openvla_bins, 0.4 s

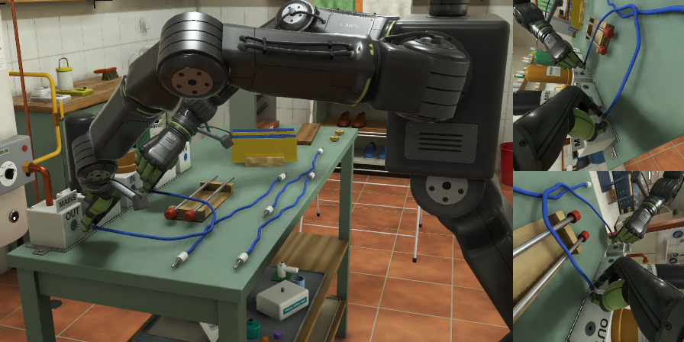R -247 37 1327, -51 77 38, -26 28 -92, 3, tips 16 33 125, 16 57 126, 6 45 63, -10 43 56, -22 42 51. L -320 101 1128, -53 74 42, -33 28 -90, 4, tips 15 -33 124, 16 -57 126, 6 -45 63, -10 -43 56, -22 -42 51. Base. Camera 474, -1 -96 -29

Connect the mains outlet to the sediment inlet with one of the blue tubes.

121 127 131 128 129 128 0 129 139 122 131 117 122 128 128 128 128 128 128 128 128 128 121 127 129 128 128 128 0 129 117 123 130 138 122 128 128 129 128 128 128 128 128 128 128 128 128
